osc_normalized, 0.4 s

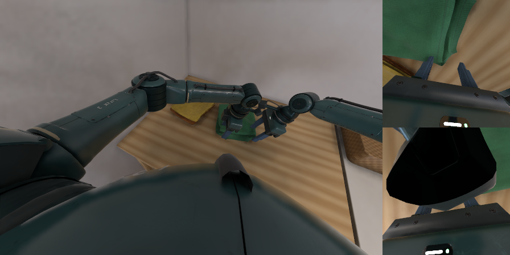R 487 -175 812, 2 35 -93, 100 8 5, 60. L 472 -44 810, 4 17 -98, -99 -9 -5, 60. Base. Head 14 53. Camera 101 18 1277, 59 15 -79, 25 -97 0

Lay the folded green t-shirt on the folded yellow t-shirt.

[-0.008, 0.001, -0.111, -0.007, -0.022, -0.005, -0.09, 0.002, 0.000, -0.115, 0.002, -0.007, -0.012, -0.09, 0.000, 0.000, 0.000, 0.000, 0.000]
